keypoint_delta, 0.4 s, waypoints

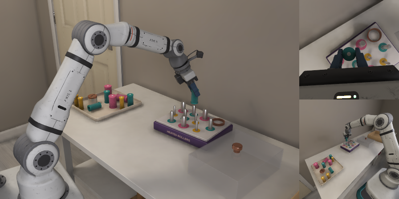R 188 518 1263, 45 88 14, 29 1 -96, 31. Camera 676, 0 40 92, 100 1 0

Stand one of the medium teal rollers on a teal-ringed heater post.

R500512502501499494498499504
